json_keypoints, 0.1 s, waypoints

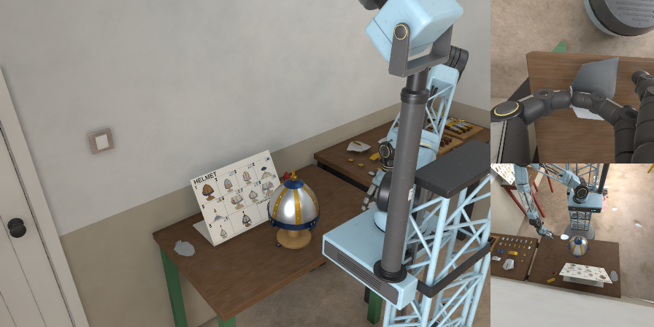R 403 -385 51, 0 5 -100, -1 100 5, 0, tips 0 -13 157, 30 95 177, 0 7 159, -30 95 176. Base. Camera -583 1009 1200, 73 -48 -49, -58 -81 -6
{"arm": {"points": [403.3, -391.7, 170.8, 403.5, -395.5, 50.5, 403.4, -375.5, 51.5], "thumb": [0.0, -13.1, 157.5], "index": [30.3, 94.8, 176.6], "middle": [0.0, 7.5, 159.4], "ring": [-30.3, 95.3, 175.8]}, "base": [0.0, 0.0, 0.000]}

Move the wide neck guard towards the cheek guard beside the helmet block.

{"arm": {"points": [383.2, -393.9, 169.2, 383.5, -396.2, 48.8, 383.7, -376.3, 50.1], "thumb": [0.0, -8.5, 154.4], "index": [30.3, 94.7, 176.6], "middle": [0.0, -0.8, 154.8], "ring": [-30.3, 95.0, 176.0]}, "base": [0.4, 0.0, 0.000]}
